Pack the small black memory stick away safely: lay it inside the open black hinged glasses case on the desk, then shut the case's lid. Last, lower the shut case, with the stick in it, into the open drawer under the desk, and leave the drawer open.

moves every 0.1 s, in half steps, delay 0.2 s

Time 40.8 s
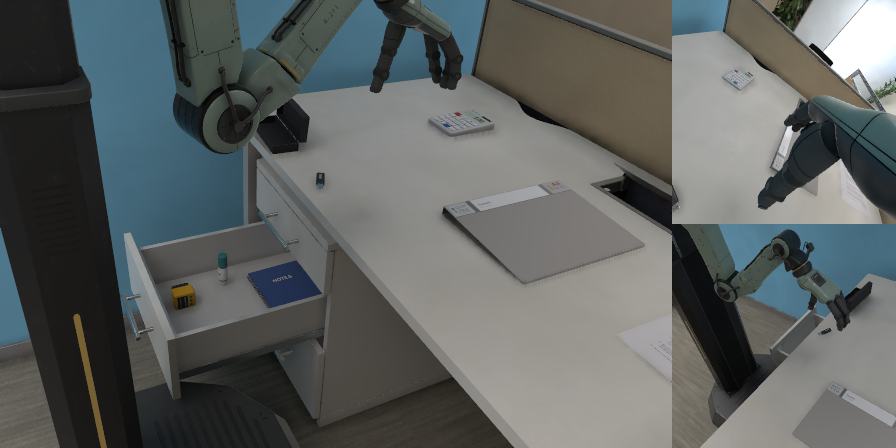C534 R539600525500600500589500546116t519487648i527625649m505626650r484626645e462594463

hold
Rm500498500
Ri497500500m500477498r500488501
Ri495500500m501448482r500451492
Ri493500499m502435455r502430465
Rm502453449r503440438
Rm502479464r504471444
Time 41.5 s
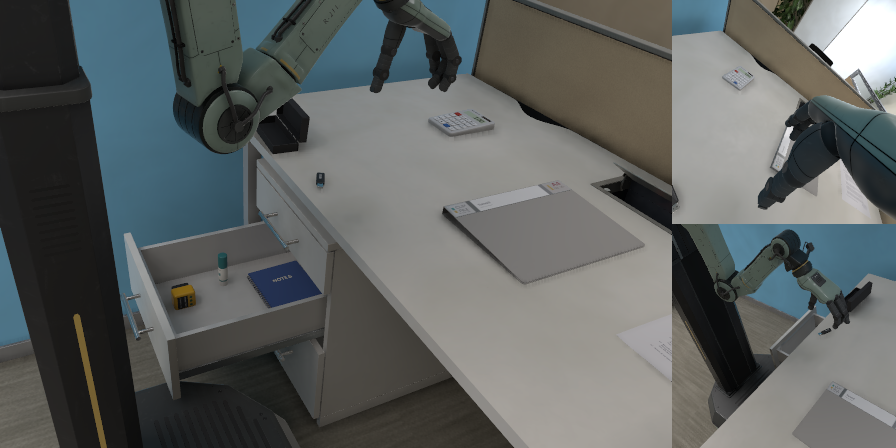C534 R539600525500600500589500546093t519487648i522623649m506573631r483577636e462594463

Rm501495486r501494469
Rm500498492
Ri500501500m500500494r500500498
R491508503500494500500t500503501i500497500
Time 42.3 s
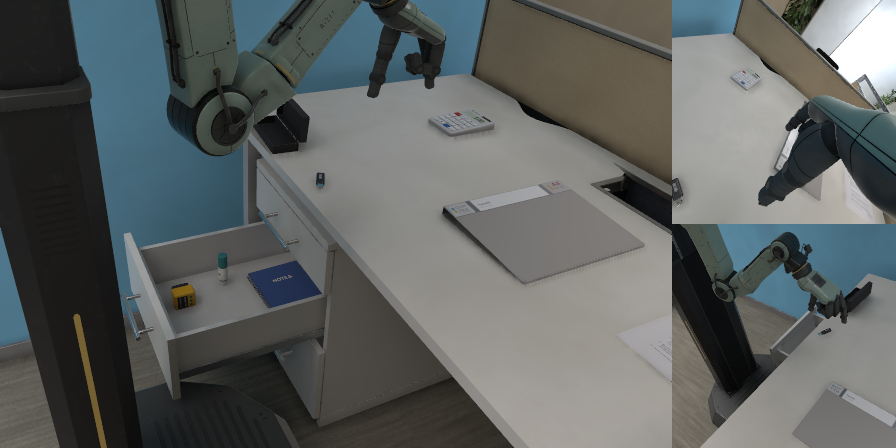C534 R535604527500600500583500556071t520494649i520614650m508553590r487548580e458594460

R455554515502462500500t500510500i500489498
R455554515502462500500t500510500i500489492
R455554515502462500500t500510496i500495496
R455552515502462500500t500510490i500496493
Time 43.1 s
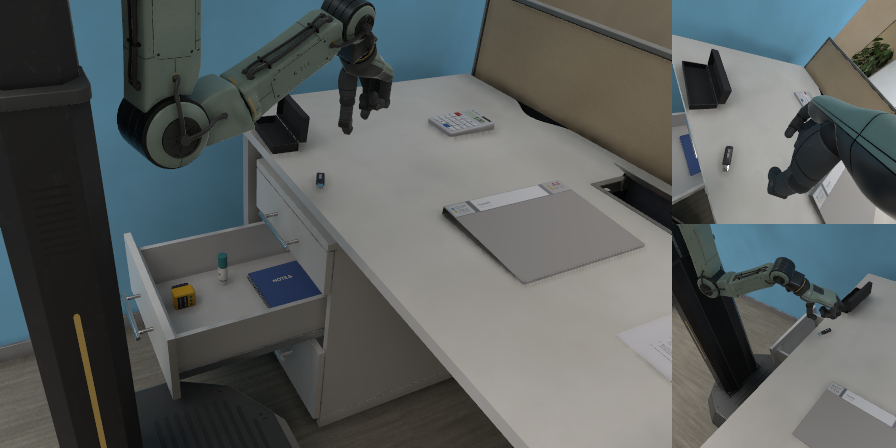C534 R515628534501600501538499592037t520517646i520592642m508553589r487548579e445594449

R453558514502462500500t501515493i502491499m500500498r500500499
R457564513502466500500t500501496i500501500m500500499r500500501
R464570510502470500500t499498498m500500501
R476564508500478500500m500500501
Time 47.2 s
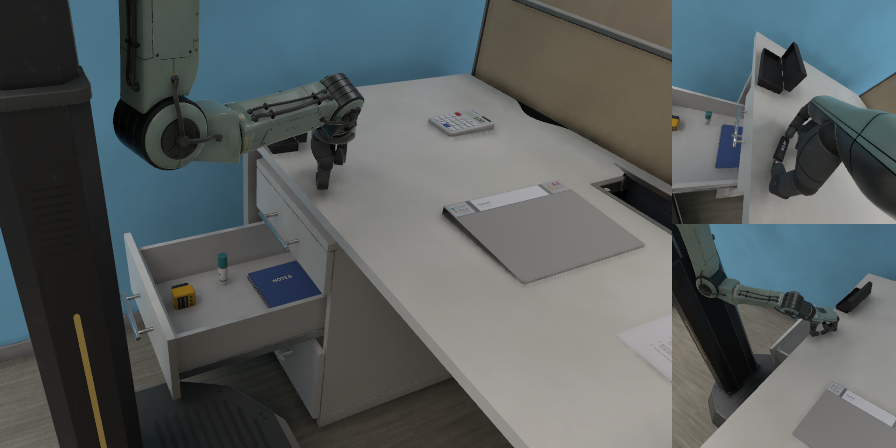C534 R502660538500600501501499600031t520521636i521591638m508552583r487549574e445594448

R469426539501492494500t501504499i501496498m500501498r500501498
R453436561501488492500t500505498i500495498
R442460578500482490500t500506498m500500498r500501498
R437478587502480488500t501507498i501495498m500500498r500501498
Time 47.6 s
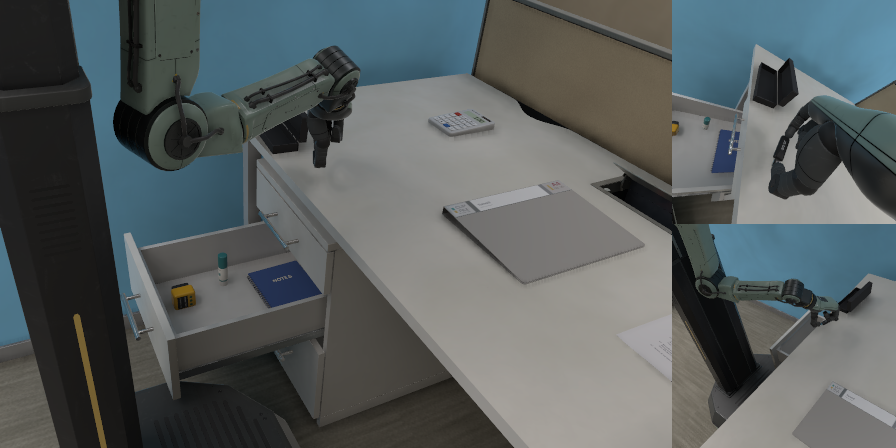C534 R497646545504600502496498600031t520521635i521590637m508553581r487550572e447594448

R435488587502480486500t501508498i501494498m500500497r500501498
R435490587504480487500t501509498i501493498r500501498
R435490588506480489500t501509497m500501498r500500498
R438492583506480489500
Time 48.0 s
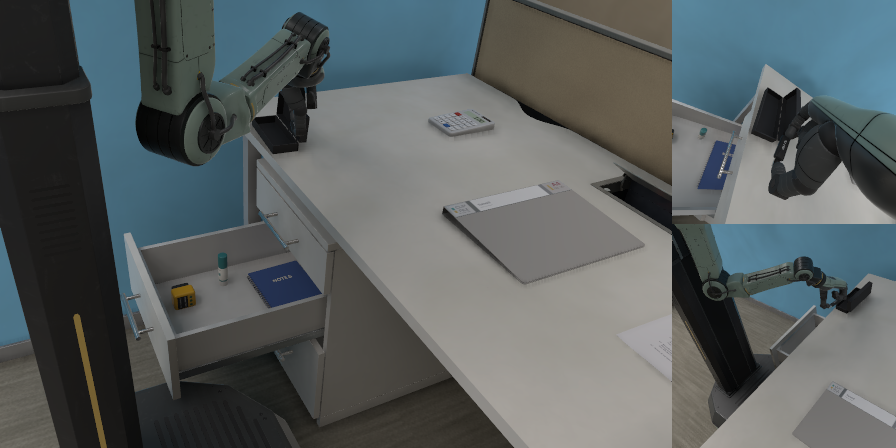C534 R484641563514599503481500598031t520521635i521590636m508553578r487551570e454595456

R445494576504482490500
R455496562503486492500
R466496543505490495500i501492498m500500499r500501499
R480498525505494497500
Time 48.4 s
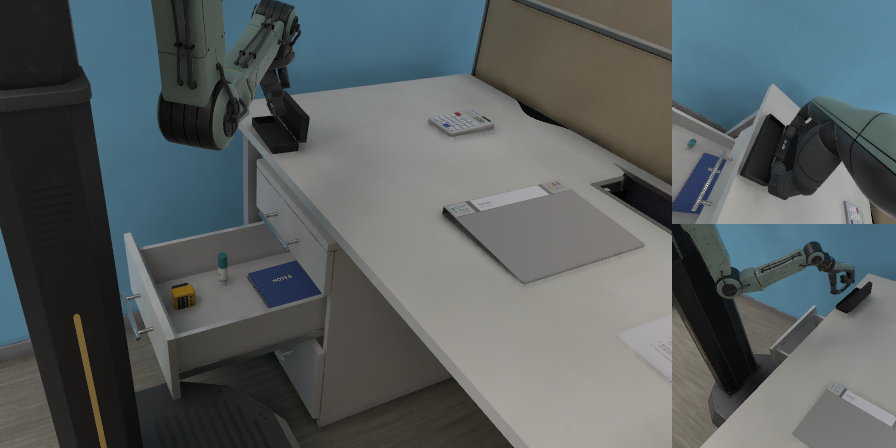C534 R472639581522597508468500595032t520522634i521590636m508554577r487551568e456594467

R494498511
hold
hold
hold
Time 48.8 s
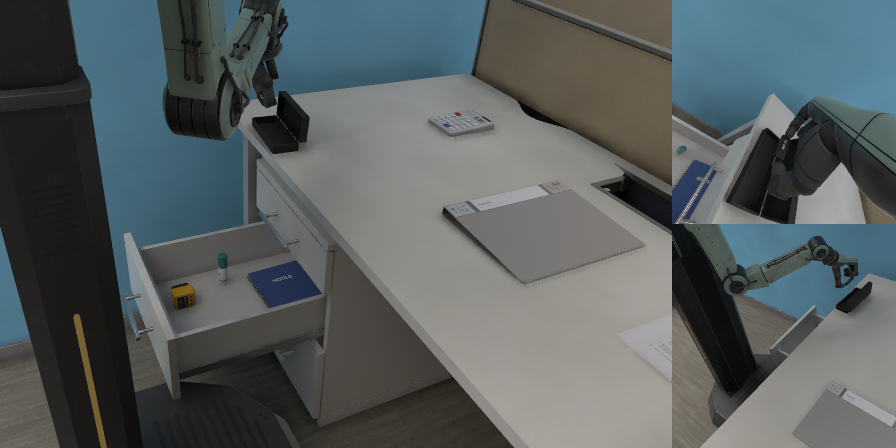C534 R468639586524596511465499594032t520521634i521590635m508554576r487552568e456594469

R506518499500498502500
R511540498
R516556499
R518564499
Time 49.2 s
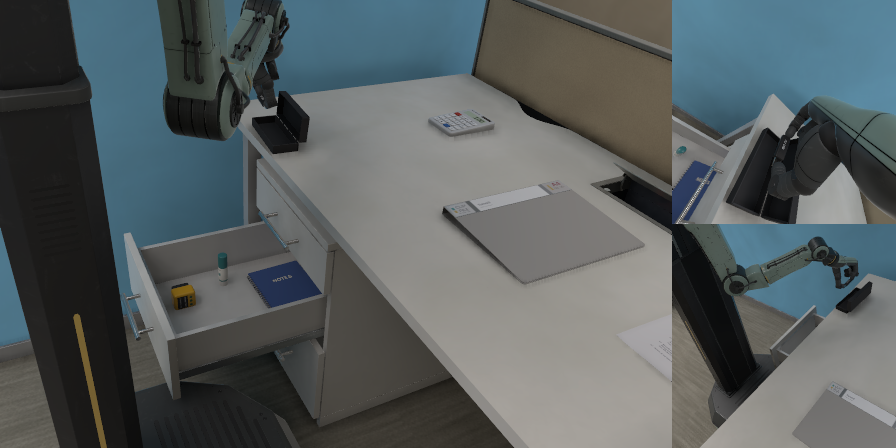C534 R469642586523597511464498593032t520521634i521590635m508554576r487552568e456594469

R516562501
R512552502
R508538501
R504526501
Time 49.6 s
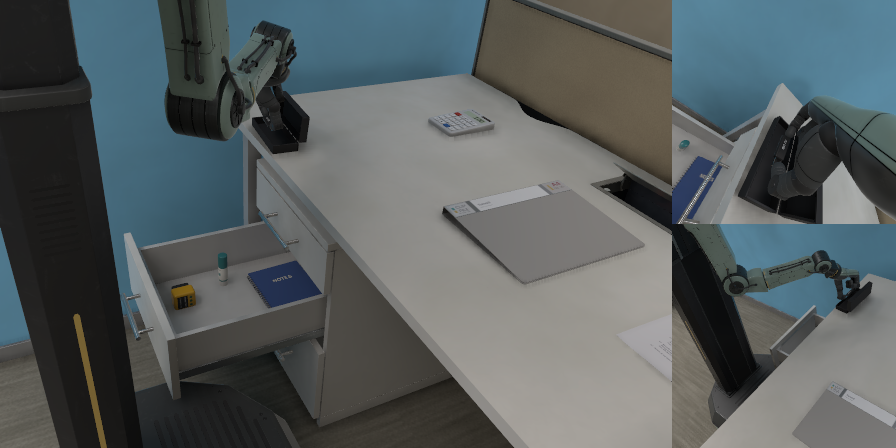C534 R472655586523597510464499593032t520521634i521590635m508554576r487552568e457594470

R502514500
R500504500500498500500
R500500500
hold
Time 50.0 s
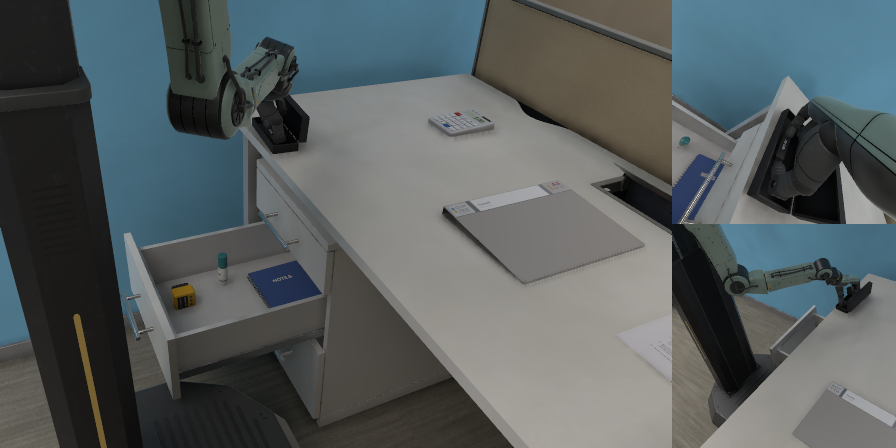C534 R473660586523597511464498593032t520521634i521590635m508554576r487552568e457594471

Rt501507498i501495499
R500498500t500502500i500498500
Rt500500501i500500501
R498496500t499499502i499500502
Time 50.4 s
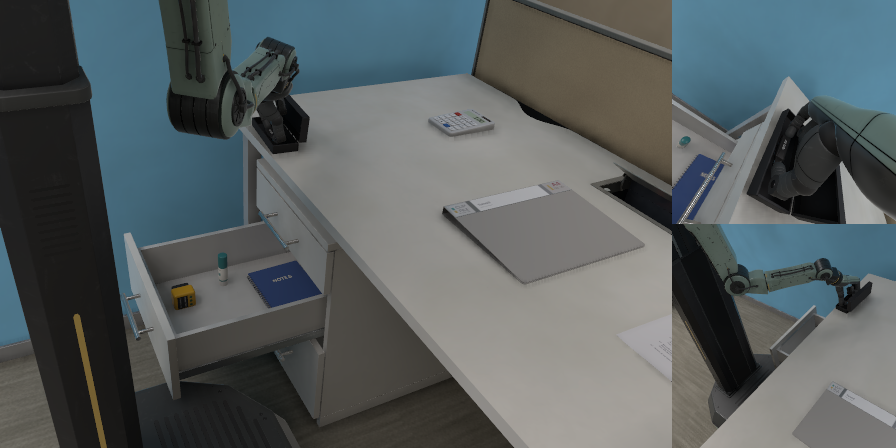C534 R473660586523597511463498593032t521521634i521590635m508554576r487552568e457594471

R498490500i499501503
R492470497t498499503i499501503
R489448494500502500500t500498503i500502502m500499502r500499502
R487432496504510503500t500495508i499506507m500499506r500498506
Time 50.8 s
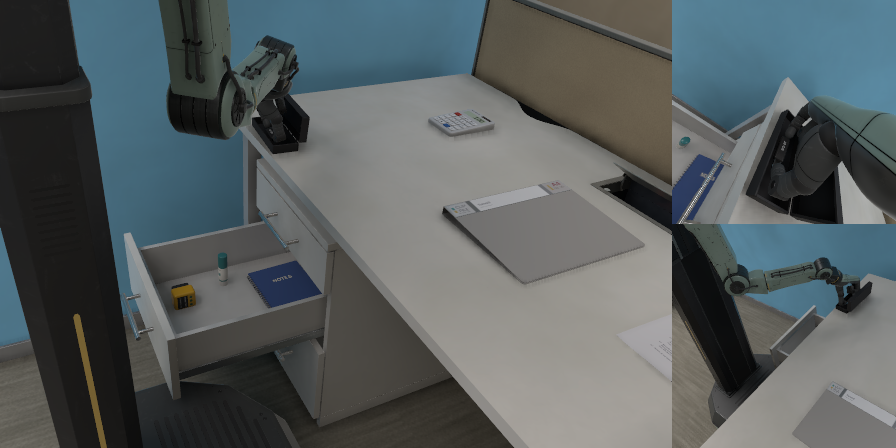C534 R473658586523597511463498593034t520520636i521591638m508554576r487552568e457594470

R488430496505520505500t500494510i499509511m500498509
R496450499507528507500t498491509i500508509m500499509r500499507
R502472502509532508500t499490505i500511504m500500507r500499506
R504482503509532508500t503489502i500511501r500499505
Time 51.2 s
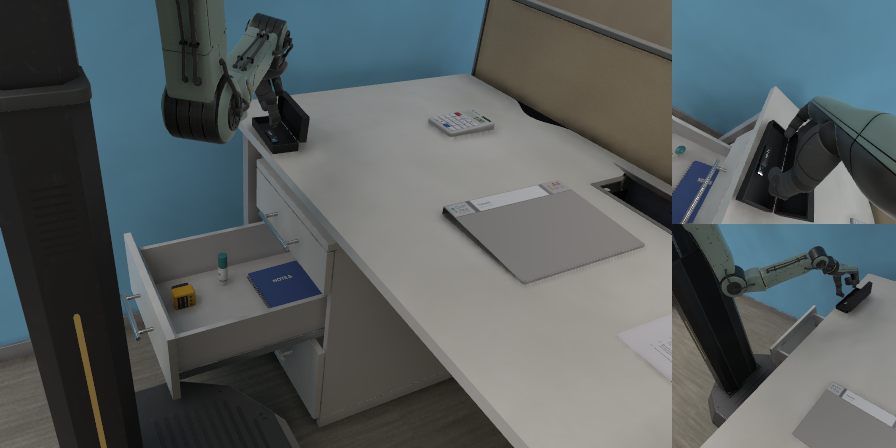C534 R470644585522597512473494596044t519514646i519600648m508552583r487550573e456594466

R504482503509532508500t504487500i500513500m500500502r500499503
R504482503511534506500t503487500i500511500m500500501
R504482503512534504500t499488499i500511499
R502484500512532504500t498490498i500508498r500500501
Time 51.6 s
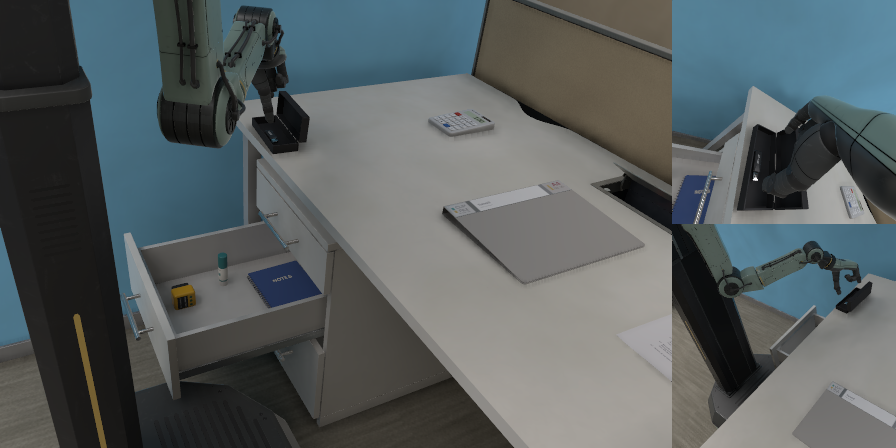C534 R471640586519597513499487599065t521499649i519614650m508552589r487549579e455594463

R502486500512532502500t498494499
R504488503512532502500
R504490503512532502500i500504499
R504494503512532502500
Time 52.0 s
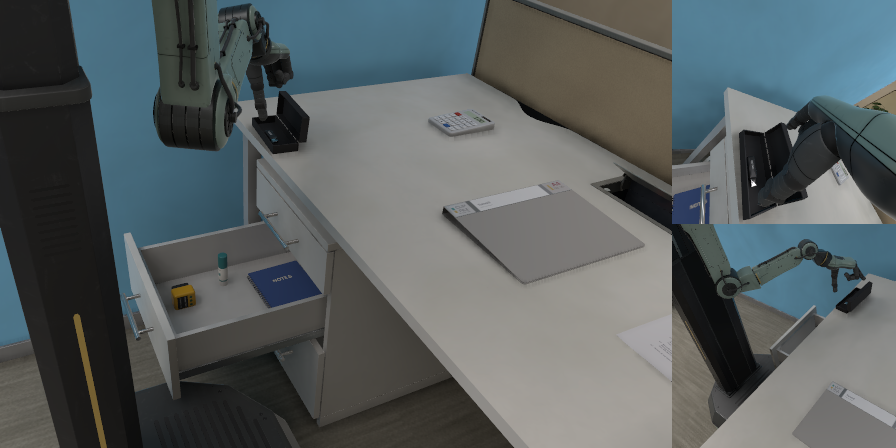C534 R472636586520596517524478595081t520487647i519621650m508552589r487549580e454594461

R504496503512532500500
R503500505512532498500
R503500505512532498500
R504500503511532498500
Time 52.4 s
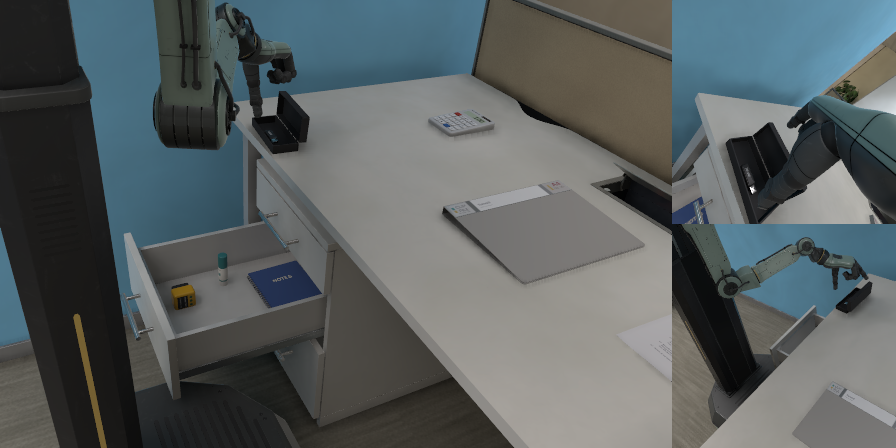C534 R473635587524595521547470583083t519487647i519625648m508552589r487549580e454594462

R504502503511532498500
R503502505511532496500
R503502505511530494500
R503500505511530494500
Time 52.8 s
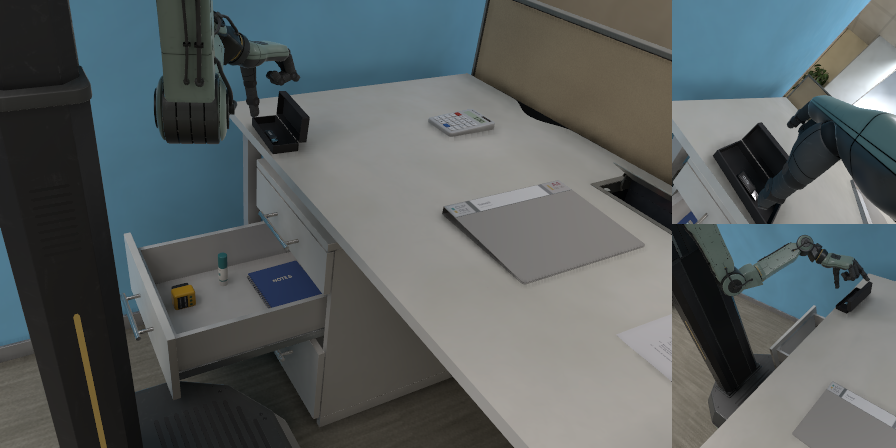C534 R474635588531592523565462566083t519487647i519625648m508552589r487549580e452594468

R504500503509530495500
R502500502507528495500
R502500502507524493500
R501500504505518495500
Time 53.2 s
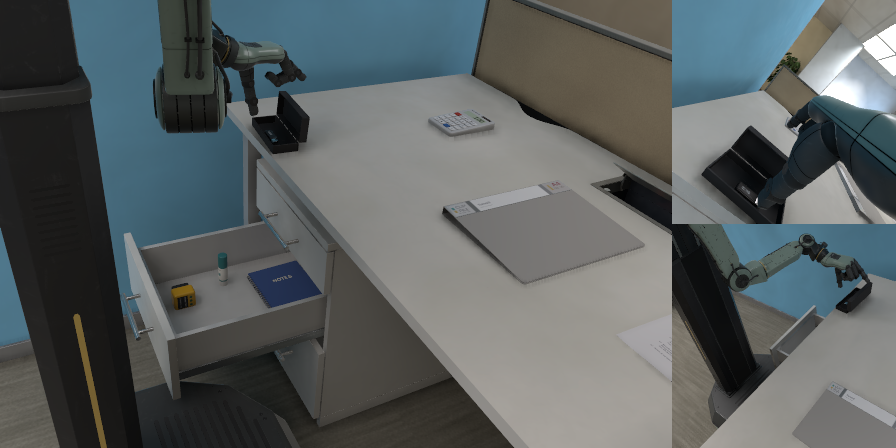C534 R475635589540589522576454546083t519487647i519625648m508552589r487549580e450593475

R502500502503512496500
R500500500500506498500
R500500500500502500500
hold
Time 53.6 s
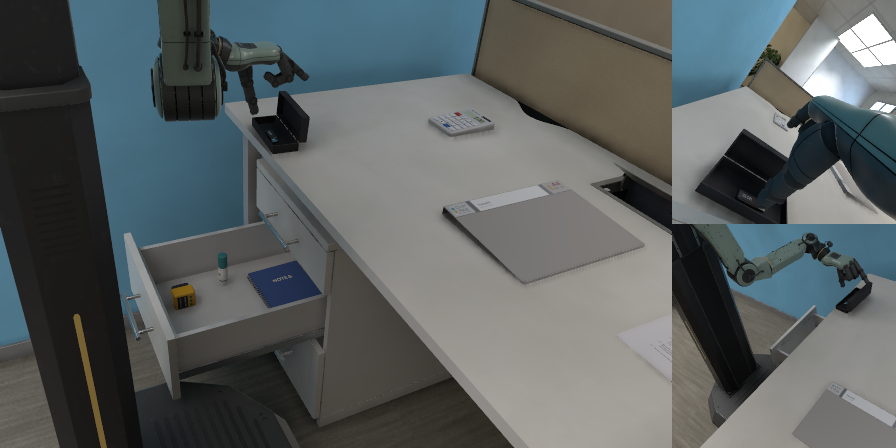C534 R476635589546587520579450535083t519487647i519625648m508552589r487549580e448592480

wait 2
Ri501500500m500500502
Ri503500500m499502516r500499507
Ri505500501m498518542r499504533
Ri506501500m497554555r497538561
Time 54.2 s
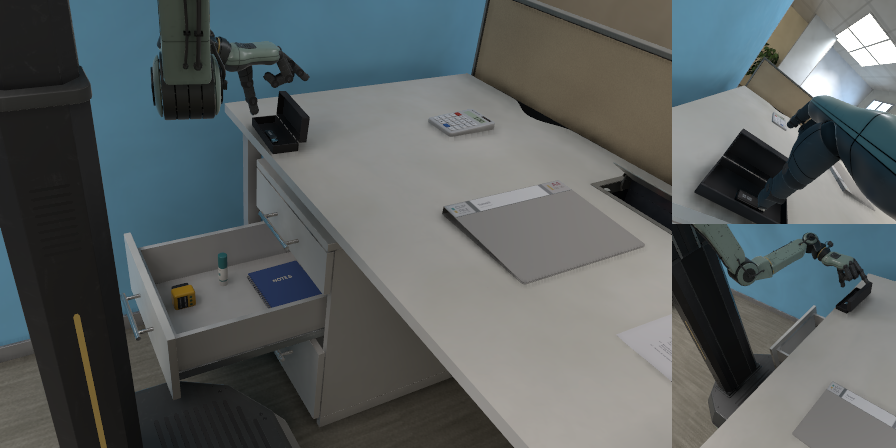C534 R476635589546587520579450535083t519487647i521625649m508552594r487548581e448592480

Ri505501500m498568542r496571556
Ri503500500m499554517r496565530
Rm500526501r501538505
Rm500509499r501517498
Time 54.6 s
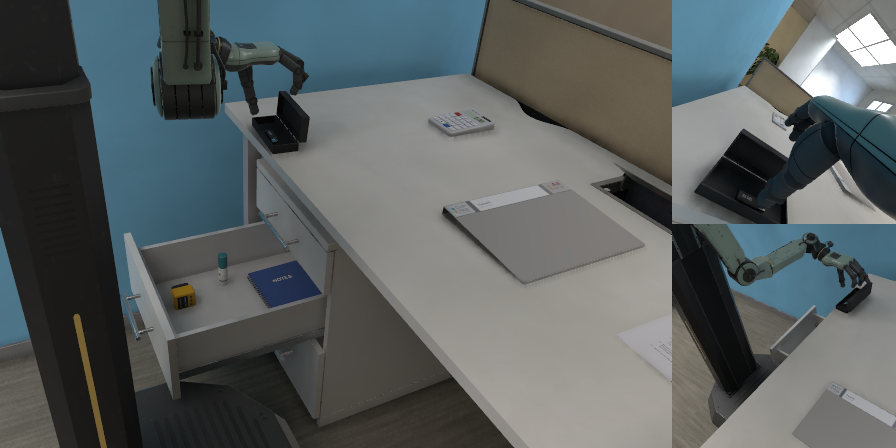C534 R476635589546587520579450535115t519487647i527625649m505617650r483608647e448592480

Rr501510499
hold
hold
hold
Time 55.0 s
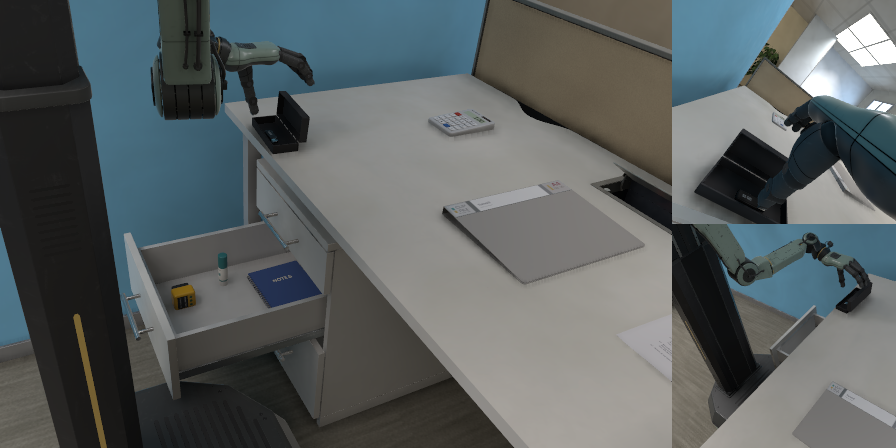C534 R476635589546587520579450535116t519487647i527625649m505626649r483626646e448592480

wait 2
R497520504500502500500
R495542505
R495552505
R495554503
R498544502
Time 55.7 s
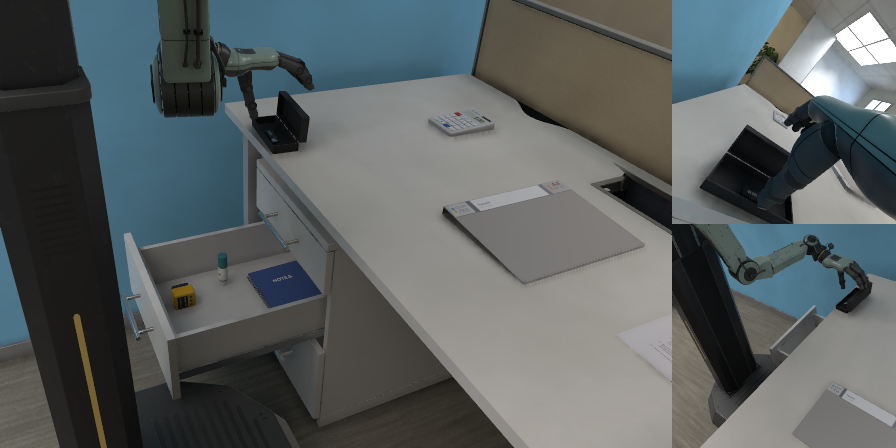C534 R475641590546587519580450534116t519487647i527625649m505626649r483626646e447591483

R498532500t500504501i500497501m500496500r500496500
R500518498
R500508500t500506501i500495501m500498500r500499500
R500504500i500495500m500497500r500498500
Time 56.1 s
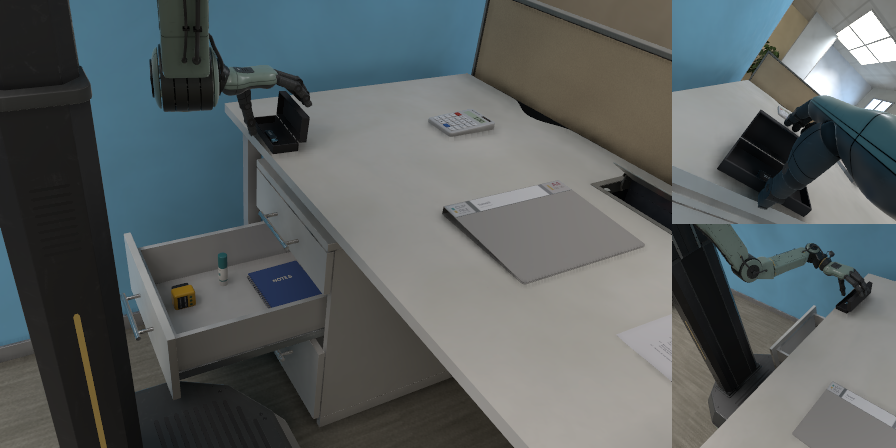C534 R475649590546587519580450534116t519488648i527625649m505625649r483625646e446590485

R498504500500500498500t500503501i500498501m500498501r500495500
R496502497503500496500t500507502i500497502m500497501r500493500
R494502497503500494500t500509502i500495502m500497501
R492502497503500492500t500513502i500491502m500496500
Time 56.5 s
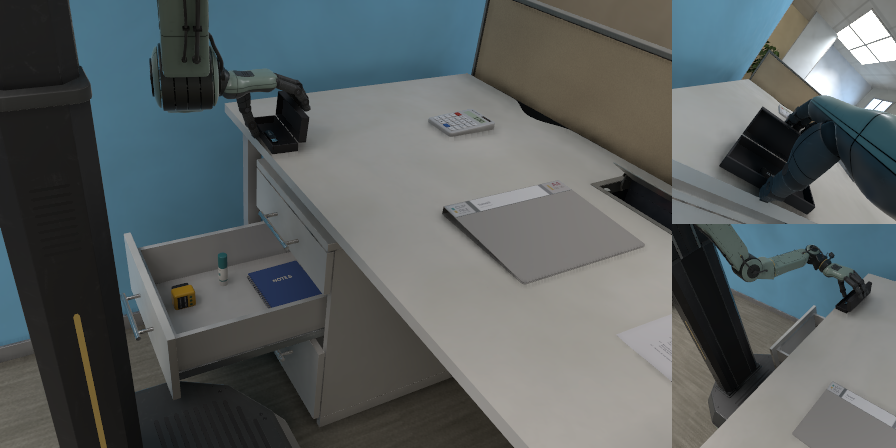C534 R474650590547586520579449534109t519494649i527622650m505621650r484620646e446590485

R491502494504500488500t500513502i500490502r500498500
R491502494504500487500m500498500r500498500
R490504496504500488500t501509501i499492501m500498500r500498500
R490504496504500490500t501506500r500498500
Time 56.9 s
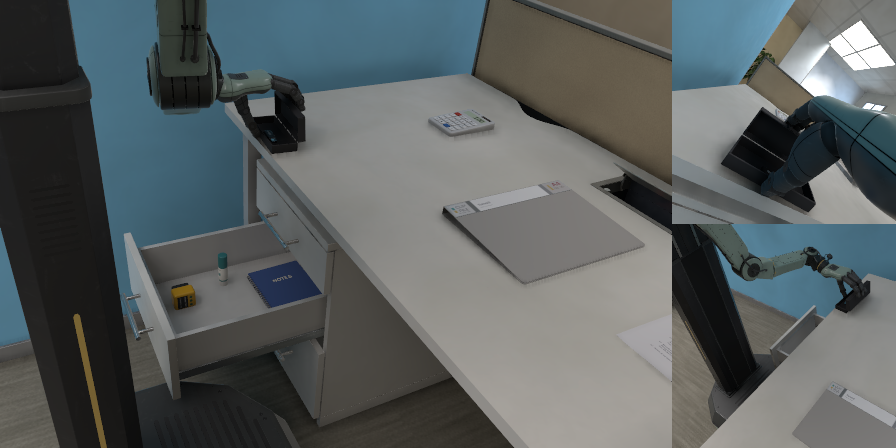C534 R473650589553582523575442532096t519503651i527617651m505617650r484616645e444590486

R490506496503500492500r500498500
R494506497t500504499i500495500m500499500r500498500
R496506497500502498500i500495500m500498500r500498500
R496508497t500504500m500497500r500498500
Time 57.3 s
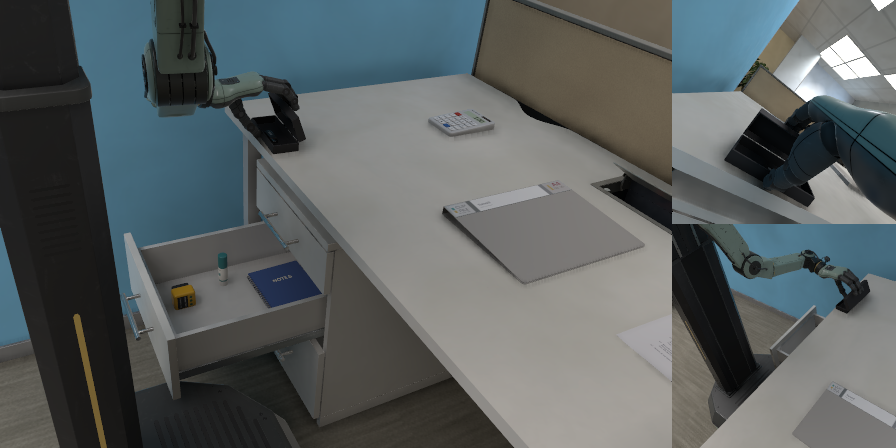C534 R471651589559577525571436530086t520509651i527613651m505615650r484614645e443589488

R494508497t500505500i500495500m500496500r500498500
R494508497t500505499i500495500m500496500r500498500
R496506497t500504499i500496500r500498500
R498504498t500504499i500495500m500495500r500498500
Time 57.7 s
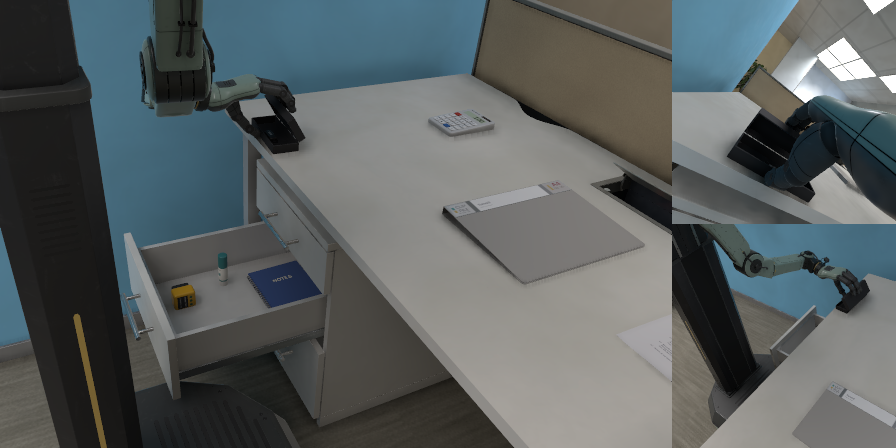C534 R469652588559576525571436530076t520514651i527608651m505612650r484611645e442589489

Rt500506498i500492499m500493499r500498500
Rt500507499i500492499m500492500r500498500
Rt501508498i500491498m500491499r500498500
Rt501510499i500491499m500490500r500498500
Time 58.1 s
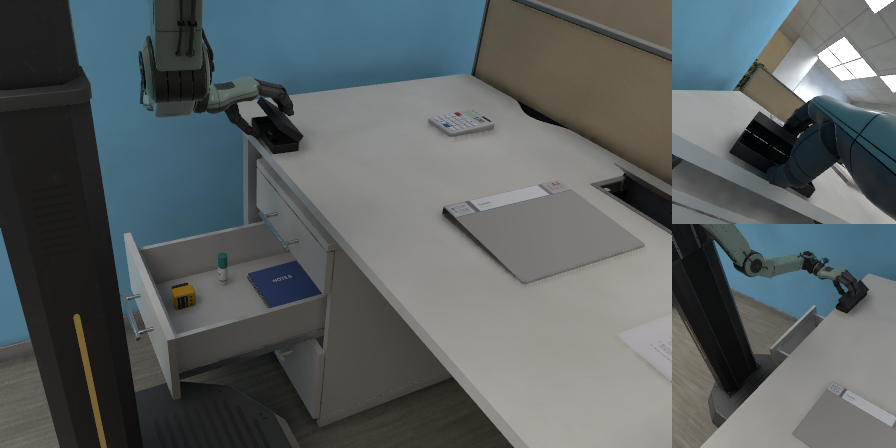C534 R469652588559577525571436530063t520521649i527600651m505605650r484609645e442589489

Rt500510498i500491499m500491499r500498500
Rt499491501i501502501m500497501r500488500
hold
Rr500491500
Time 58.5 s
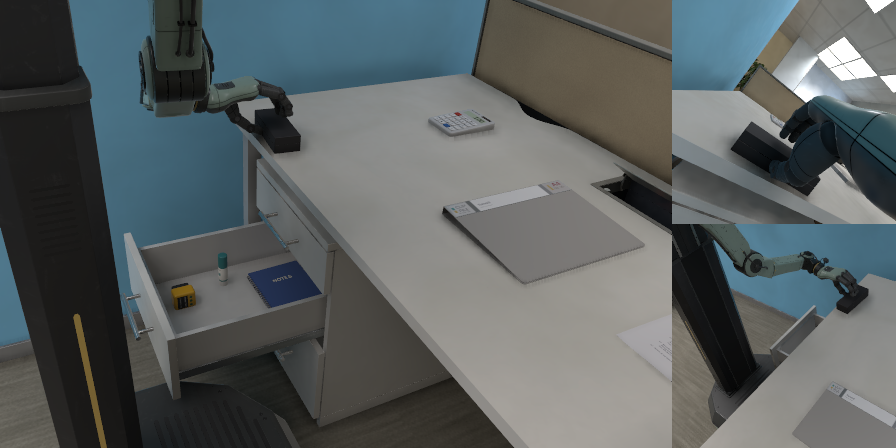C534 R469652588559577525571436530042t520531647i527589649m505594649r484607645e442589489

R500500500500500502500t500496500i500501500m500499500r500496500
R504498503497500508500t500496500i500503500m500503500r500502500
R508498503493500515500t500493500i500506500m500506500r500506500
R510498504490500523500t500490500i500509500m500510500r500510500
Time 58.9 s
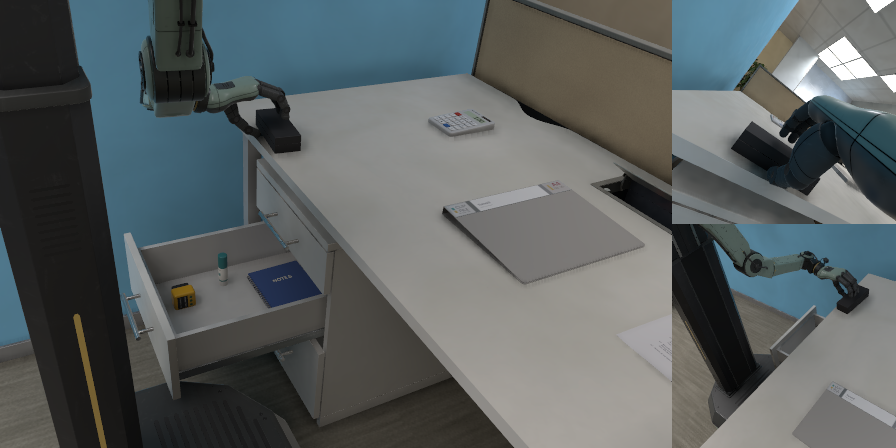C534 R469652588558578524572437530058t519518649i527595650m505594650r484595645e442589488

R513496504489500527500i500507500
R513496506487500528500
R513496506487500530500
R513498506489500531500
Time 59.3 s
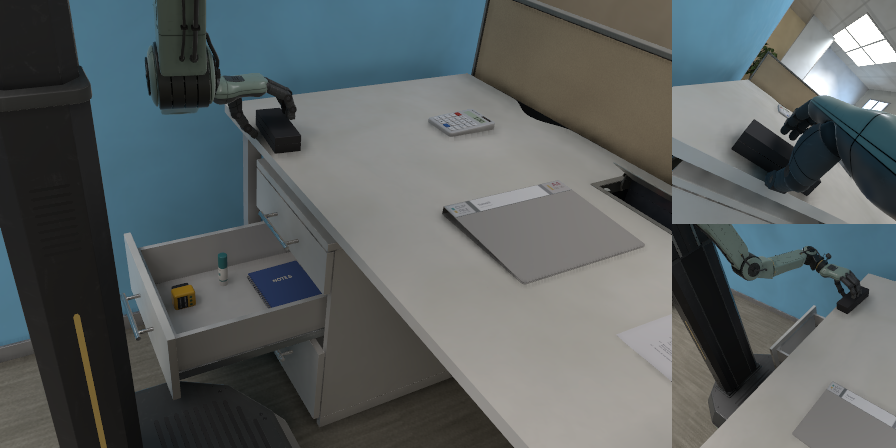C534 R471652589543588518581453534076t519509649i527604650m505604650r484605645e446590485

R513500506489500529500
R511504506488500526500
R510510504489500527500
R506514503490500523500
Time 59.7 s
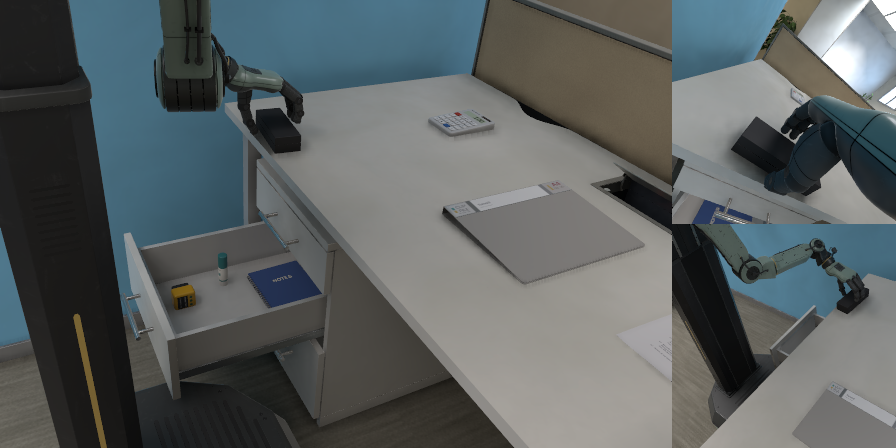C534 R473653590522597509590476538078t519508649i527604650m505605650r484605645e449590486

R506516503491500519500
R504516503493502515500
R502514500496500512500
R502506500499500506500
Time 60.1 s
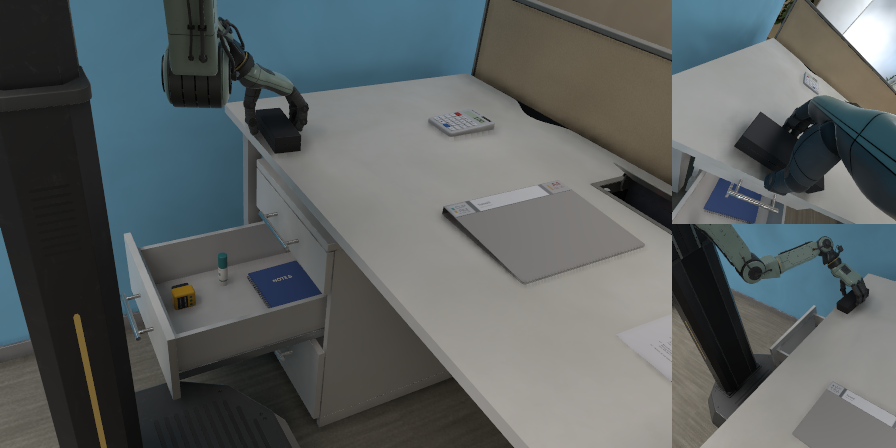C534 R473656590506600502592494539078t519508649i527604650m505605650r484605645e451589489

hold
R500498500500500500500
hold
Rt500503500m500498500r500498500
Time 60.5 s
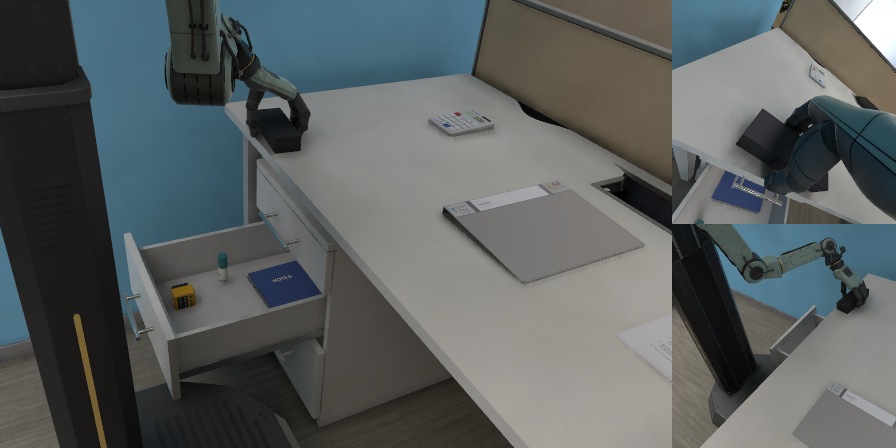C534 R473657590501600501592498538078t519508649i527604650m505604650r484605645e452589489

Rt500507500i500497500m500495500r500495500
Rt500510500i500493500m500491500r500492500
Rt500511500i500490500m500490500r500490500
Rt500511500i500489500m500500499r500489500
Rt500504500i500489499r500489500
Ri500498499m500497499r500499500
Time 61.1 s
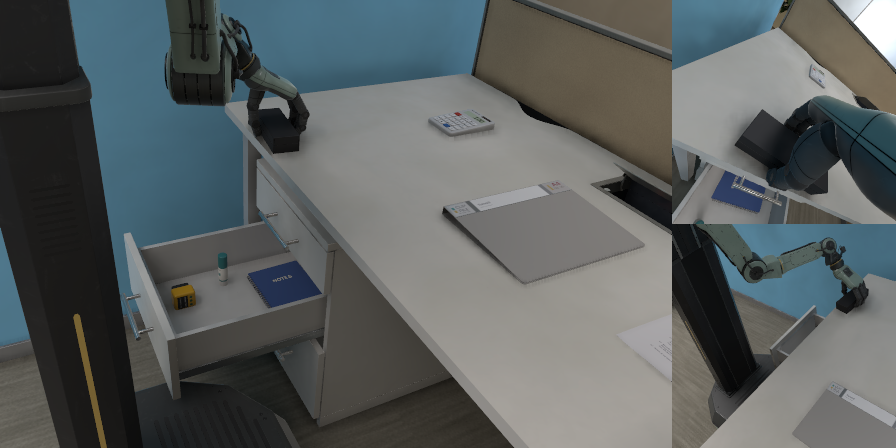C534 R473657590501600501592498538060t519518649i527597650m505596650r484596645e452589489

Rt501514498i500494499m500492500r500498499
Rt502526496i500491499m500490499r500498499
Rt501526495i499488498m500493499
R500496498t501527495i499485498m500491498
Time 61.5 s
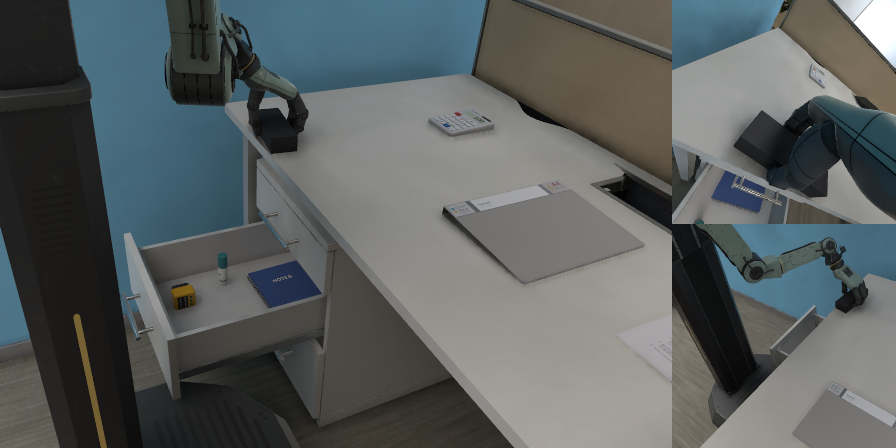C534 R473657590501600501592498538058t520518649i527595650m505594650r484593645e452589489

R497472495i500484498m500490498
R492446487
R480438460500498500500t500526495
R466446434
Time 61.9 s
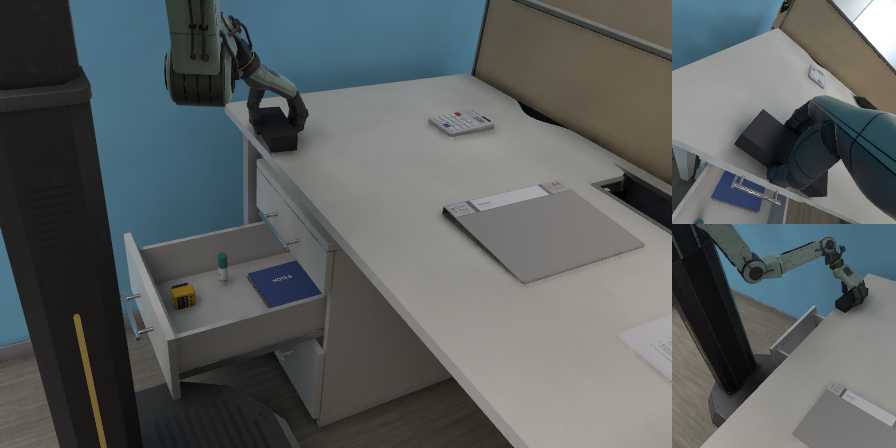C534 R473653590501600501592498538056t520519649i527595650m505594650r483593645e452590487

R455470416498496500500
R451500407498494500500
R451526407
R454542411498496502500
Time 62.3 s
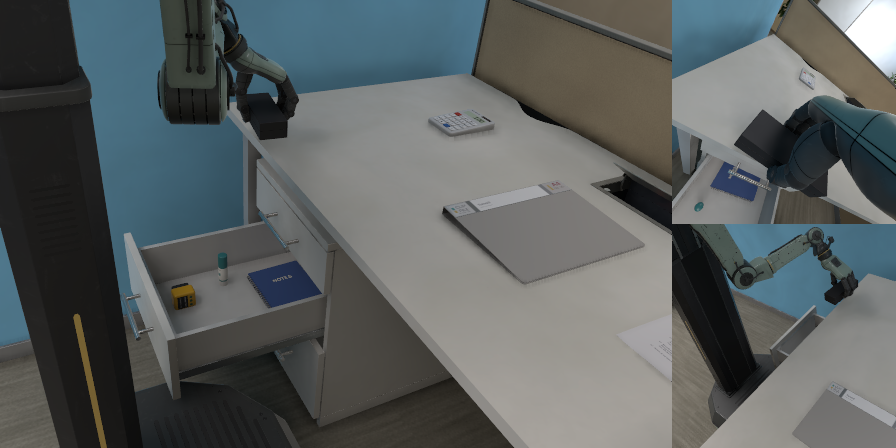C534 R465644575502600501591498541056t520519649i527594650m505594650r483593645e451594470

R459560420498496502500
R465578429498496502500
R471592442
R477598456500498502500
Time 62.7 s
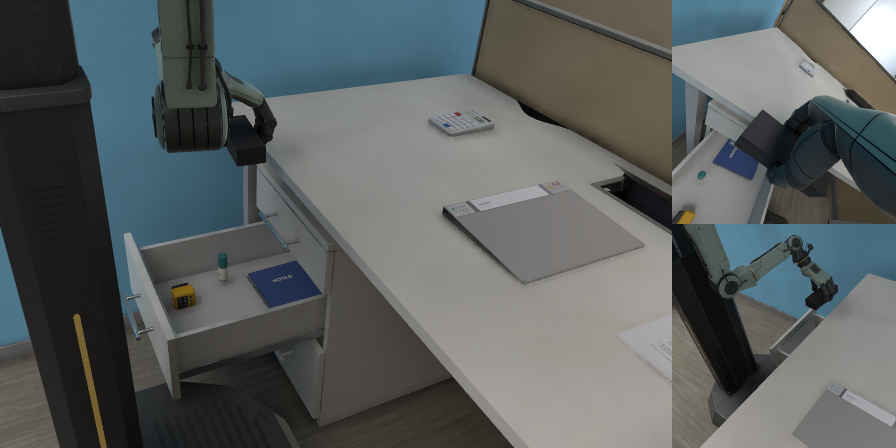C534 R456652558502600501590498543056t520519649i527594650m505594650r483593645e454595458

R483602469
R489606478500498500500
R492604485t499526495m501491498r501497500
R494600489
